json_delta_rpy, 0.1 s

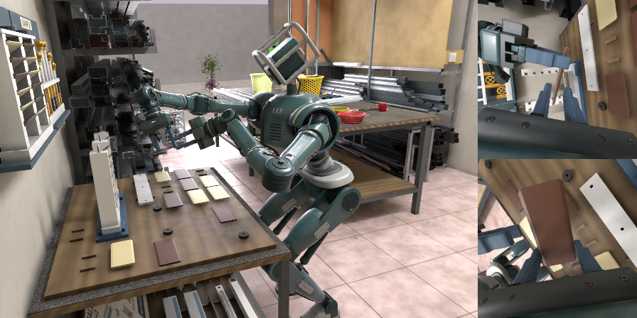R 542 -7 191, -25 32 -91, 84 -40 -37, 57. L 510 57 223, 84 -40 -38, -26 33 -91, 22. Base. Camera 704 1266 532, -31 -90 -30, -94 34 -3

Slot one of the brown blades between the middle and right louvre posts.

{"right": {"position": {"x": 0.0, "y": -0.5, "z": 0.3}, "grip": 0.41}}
